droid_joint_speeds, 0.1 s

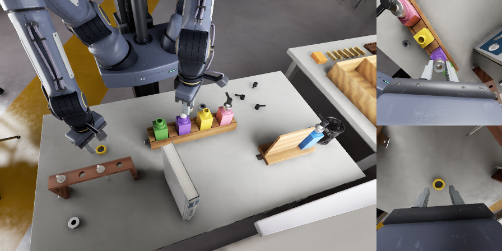R joints 4 34 -21 115 -17 27 -39, 390 -325 50, 0 0 -100, 55 -83 0, 50. L joints -42 44 -17 89 -8 57 75, 461 -6 181, 0 0 -100, 66 -75 0, 30. Torso joints 541. Base. Camera 826 -215 693, -48 28 -83, 44 90 5

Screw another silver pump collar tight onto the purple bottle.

[0.00, 0.00, 0.00, 0.00, 0.00, 0.00, 0.00, 0.55, 0.00, 0.00, 0.00, 0.01, 0.00, -0.01, 0.00, 0.82, 0.000, 0.000, 0.000, 0.00]
